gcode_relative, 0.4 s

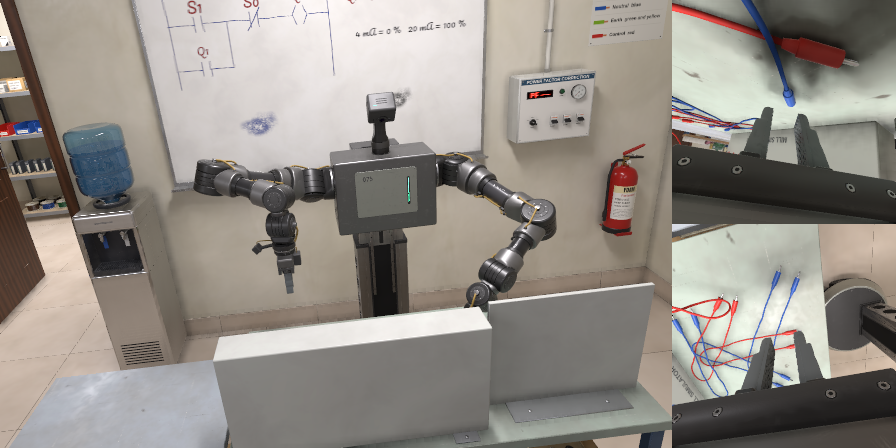R 400 -360 212, 0 0 -100, -100 0 0, 24. L 626 61 40, 35 -61 -71, 87 50 0, 26. Base. Camera 1724 -261 960, -92 4 -39, 8 99 -9

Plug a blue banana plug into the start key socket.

T2 G91 G1 X1.6 Y-0.9 Z-5.2 A4.8 B3.1 C5.9 S26.4
